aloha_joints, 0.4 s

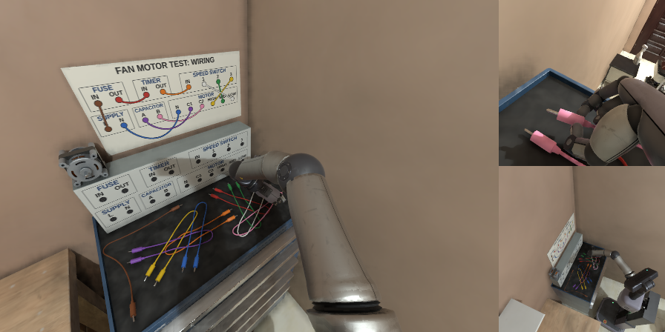R joints 112 28 19 65 112 93 15, 490 -403 993, 11 -56 -82, -98 -20 0, 3, tips 13 27 90, 15 47 92, 5 38 52, -8 37 47. Torso joints 844. Base. Head -32 37. Camera 125 -47 1530, 68 -42 -61, -52 -85 0
[1.963, 0.484, 0.340, 1.141, 1.961, 1.619, 0.269, 0.03, 0.013, 0.027, 0.090, 0.015, 0.047, 0.092, 0.005, 0.038, 0.052, -0.008, 0.037, 0.047, 0.844, 0.000, 0.000, 0.000, -0.552, 0.654]

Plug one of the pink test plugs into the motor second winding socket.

[1.920, 0.399, 0.383, 1.077, 1.967, 1.635, 0.250, 0.00, 0.013, 0.034, 0.087, 0.017, 0.041, 0.089, 0.006, 0.038, 0.052, -0.008, 0.037, 0.047, 0.844, 0.002, 0.001, -0.054, -0.551, 0.654]
